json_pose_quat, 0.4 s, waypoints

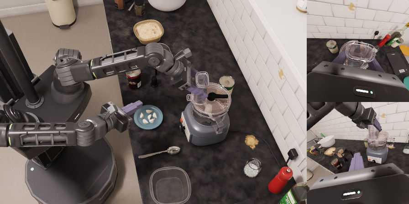R 535 98 311, 15 92 -37, 98 -18 -3, 0. L 703 304 310, 64 37 -67, 49 -87 -1, 68. Camera 978 -461 1325, -32 48 -81, 84 54 -1
{"right": {"position": [0.535, 0.098, 0.311], "rotation": [0.370, -0.639, -0.524, -0.424], "gripper": 0.000}, "left": {"position": [0.703, 0.304, 0.310], "rotation": [0.105, -0.885, -0.230, -0.391], "gripper": 0.068}}

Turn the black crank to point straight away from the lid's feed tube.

{"right": {"position": [0.534, 0.099, 0.311], "rotation": [0.370, -0.640, -0.524, -0.423]}, "left": {"position": [0.699, 0.309, 0.304], "rotation": [0.080, -0.898, -0.171, -0.397], "gripper": 0.058}}
